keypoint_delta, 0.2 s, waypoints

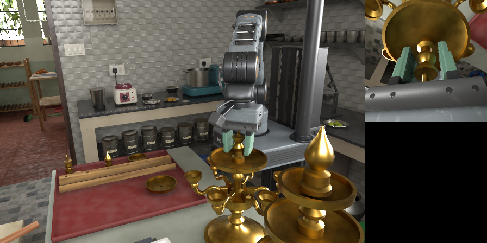R 124 270 627, 0 100 -1, -89 0 45, 38. Base. Camera 528, -1 31 95, 100 3 0

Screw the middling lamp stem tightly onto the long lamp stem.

R500500500469500526532500473
